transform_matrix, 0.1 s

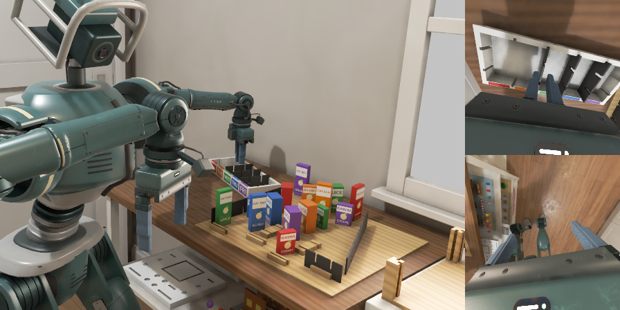R 364 -202 243, 0 0 -100, 0 -100 0, 110. L 123 752 73, 0 1 -100, 75 -67 0, 16. Base. Camera 798 -959 647, -36 88 -29, 92 39 4
right matrix: 1.000 0.000 0.000 0.364 0.000 -1.000 0.000 -0.202 0.000 0.000 -1.000 0.243; gripper: 0.110
left matrix: 0.666 0.746 0.002 0.123 0.746 -0.666 0.007 0.752 0.006 -0.003 -1.000 0.073; gripper: 0.016
base: 0.000 0.000 0.000

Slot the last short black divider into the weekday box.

left matrix: 0.673 0.740 0.002 0.136 0.740 -0.673 0.006 0.737 0.006 -0.003 -1.000 0.108; gripper: 0.020
